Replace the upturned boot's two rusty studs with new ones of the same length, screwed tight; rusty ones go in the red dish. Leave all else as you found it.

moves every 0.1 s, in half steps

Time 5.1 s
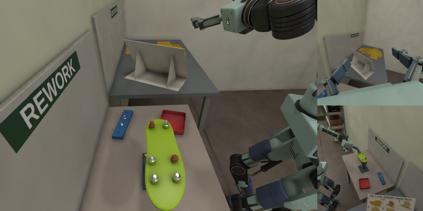C536 R543515407476507597587457525138e637473321

hold
Re501506490
Re500516476
hold
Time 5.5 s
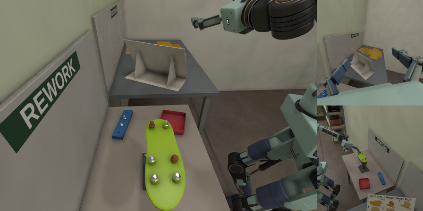C536 R543515407476507597587457525138e637475319

hold
hold
B503500500
B513500500
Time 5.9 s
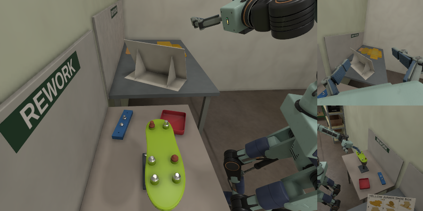C536 R542515407476507597587457525138e637475318

B529500500
B542499500
B550499500
B549499500
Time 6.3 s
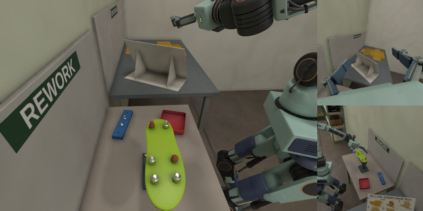C536 R524515413476507597587457525138e621475323

B541500500
B528500500
B511500500
hold
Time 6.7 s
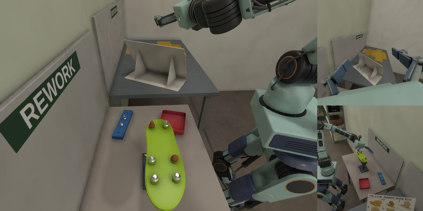C536 R514515416476507597587457525138e608475327

hold
hold
hold
hold
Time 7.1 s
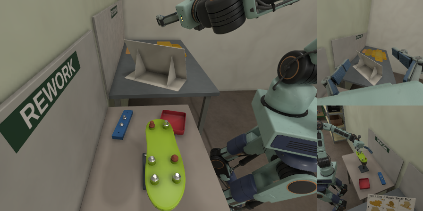C536 R515515415476507597587457525138e609475326

R498502496496500502500
R495504493490500502500
Re506502497
Re503518473
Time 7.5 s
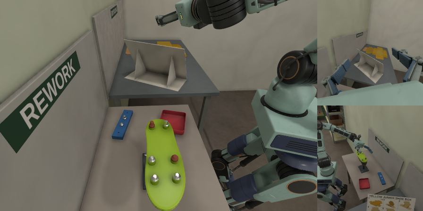C536 R514516415476511596587459527138e610474327

Re500524465
R497502494494500500494e504512481
R491508486480498504500e509486517
R486514479470498505489e513474536
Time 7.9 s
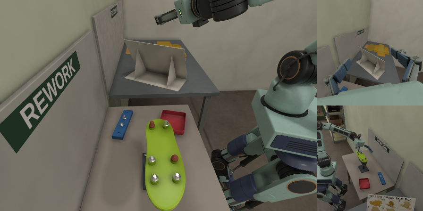C536 R513517412475520595588463531128e611476325

R486516476465500506500e510482528
R486512476470500505500e505496507
R492504488486500503500e501510484
Re497520470
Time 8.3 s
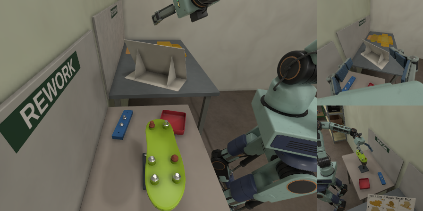C536 R510519409474535590589472537127e612475326

R499502499497500500494e496518475
R494508489485500502500e499496507
R488512481472502504500e500476535
R491508486479502502500e496488519
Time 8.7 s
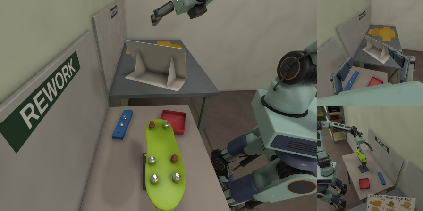C536 R509521406474546585589479539121e612475327

R496504496e497510486
R499500499499500501495e496520472
R495504490489500503500e497502494
R488514481475502504494e497478530
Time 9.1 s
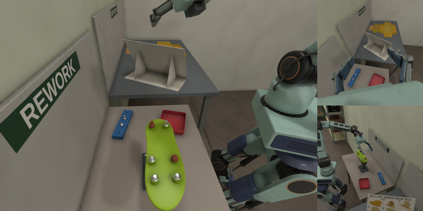C536 R508522404474552581590483540114e611476324

R485520475465504506500e490476537
R483520474463504504493e485486525
R485520472463506504500e479494514
R482522472461506504493e477492516
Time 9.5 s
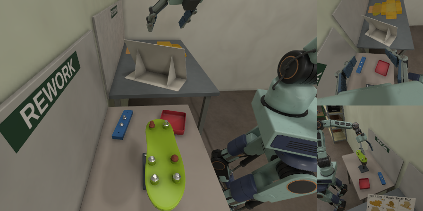C536 R505526398475570567592495539104e608473330

R482522472462506503500e475490524
R482524470463508504493
R483526468465510503500
R483526468463510501491
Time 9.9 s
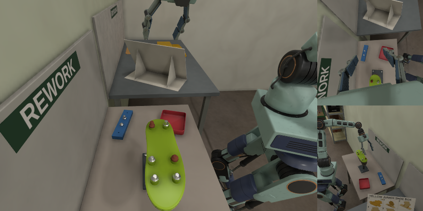C536 R501531392476585547594508533091e602470337

R483528465462512500500
R484530464465512500489
R483532460465514500500
R484534458465514497488e465500517
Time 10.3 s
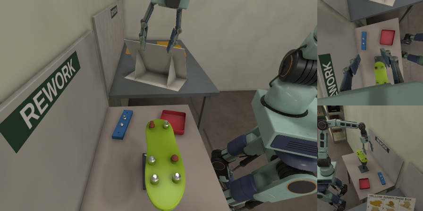C536 R497538382481596521597515518072e596467345

R483538454467516497500e463508504
R484542444469520496483e462512497
R486548433474524492500e460520482
R489554424483528489480e460528466
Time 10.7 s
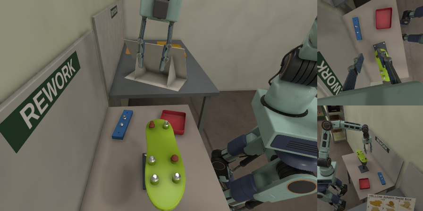C536 R494548369488599503599512498050e587470343

R493562417487530488500e463536455
R494566418492532488484
R496570428497532489500
R498572438498530490500
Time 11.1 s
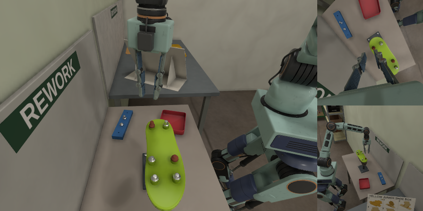C536 R492563352498600501597502474030e579479333

R498560460497522494500
R498542482499514499500e488522478
R501522496500508500500
R501508499
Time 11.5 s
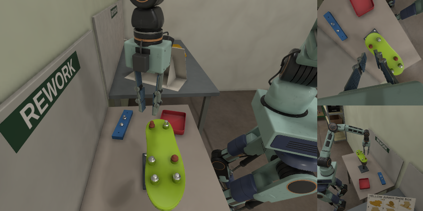C536 R492571348500600501593500464030e576485327

hold
hold
R500502500499546501500
R500504500499592501500e495526470
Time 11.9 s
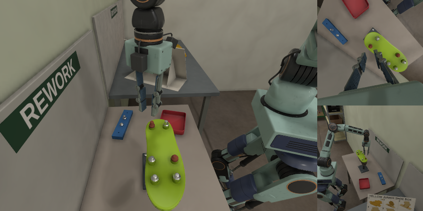C536 R492571348500600500587500451030e576485327

R500504500499608501500
R500504500499608501500e492536465
R501502501497610500500
R500504500499608499500e489538471
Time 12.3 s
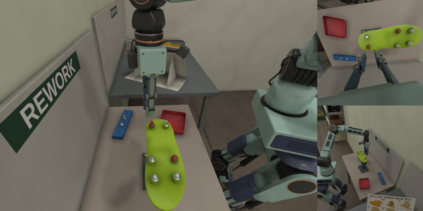C536 R492572348500600500513500401030e575492319

R499504501500610500500
R499504501500610500500e490538472
R500504500499610501500
R500504500499610501500e491538478
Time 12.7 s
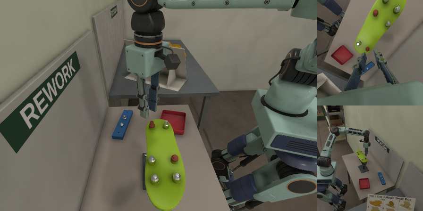C536 R492573348500600500435500424030e573501313

R500504500499610501500
R500504500499610501500e489538482
R500504500499608501500
R500504500499610501500e487536485
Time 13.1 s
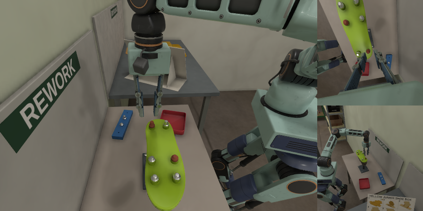C536 R492573348499600500400499498030e571509309

R500504500497608500500
R501504501499608499500e487534491
R500504503500610500500
R500504500499608501500e491532492
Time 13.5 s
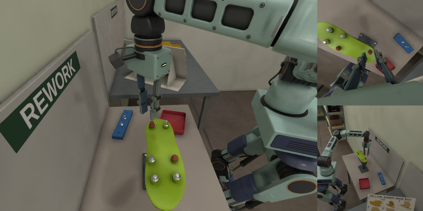C536 R492574348500600500431500572030e568516306

R500504500499610501500
R499506501500602500500e499506499
R502510504500568500500
R507520507499528499500
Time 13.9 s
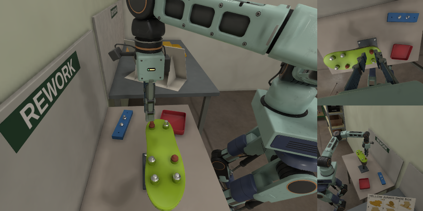C536 R492576349500600500485500599030e568519306

R510534510499512499500
R509542511499512499500
R506538505500512500500
R503528503500508500500
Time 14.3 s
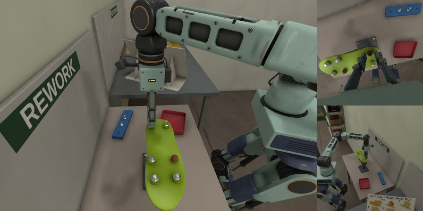C536 R494584350500600499494501600030e567522304

R501522499500506500500
R500518500500506500500
R500510500
hold
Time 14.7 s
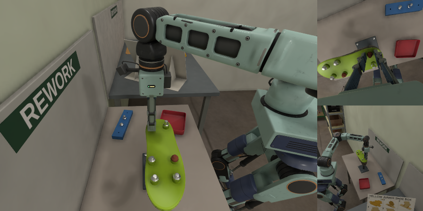C536 R494587350500600499497501600030e567524304

R500500500
hold
hold
hold
R500498497500500500470
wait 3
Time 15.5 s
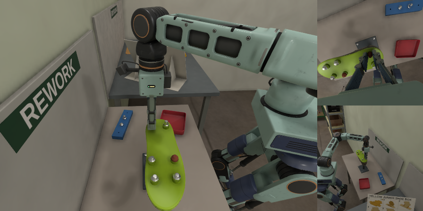C536 R494587350500600499497501600018e568524304

hold
hold
R501500499500492500500
R501500499500454500500e504488501
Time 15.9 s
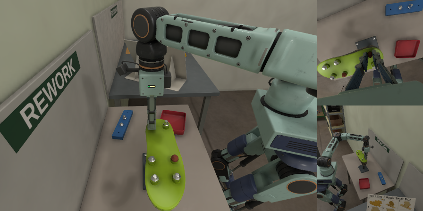C536 R494587350500600499495501600017e568524304

R500500500500412500500e504482504
R500500500500394500500
R500500500500390500500e506472508
R500500500500390500500
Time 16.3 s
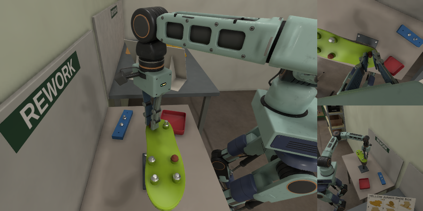C536 R494587350500600499428501570017e569518305

R500500500500390500500e507470510
R500500500499392501500
R500500500500390500500e506470511
R500500500500390500500
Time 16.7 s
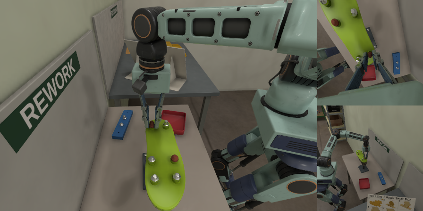C536 R494587350501600499400501494017e570512308

R500500500499390501500e506466517
R500500500500392500500
R500500500500390500500e504466520
R499500501497392500500
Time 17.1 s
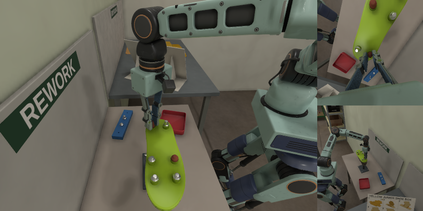C536 R494587350500600499438500422017e572504312

R497500500500390500500e504464525
R499500499500390500500e505468524
R499498499499390501500
R499498499500392500500e503466530
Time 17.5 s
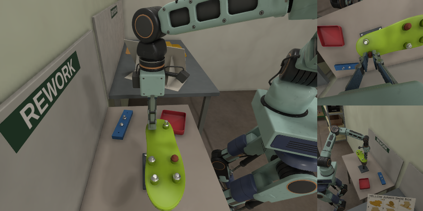C536 R495587350500600499516499401017e573496318

R499498499500390500500
R499498499499390499500e501466534
R499498499499392499500
R499498499500390500500e500470535
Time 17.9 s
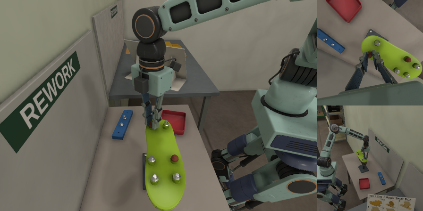C536 R495587350501600500578499437017e573489325

R499498499499390501500
R499498499500390500500e499474537
R499496499500392500500
R499496499500390500500e500478535
